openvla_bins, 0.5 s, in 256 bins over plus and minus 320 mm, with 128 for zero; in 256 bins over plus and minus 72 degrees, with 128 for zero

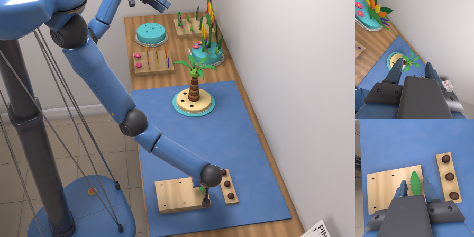R 91 243 1637, -10 23 97, 99 -11 12, 43. L -60 -499 1897, 79 52 32, 40 -4 -92, 60. Base. Camera 2193, 0 -73 -68

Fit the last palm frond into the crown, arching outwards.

128 131 131 128 128 128 90 128 128 128 128 128 128 162 128 128 128
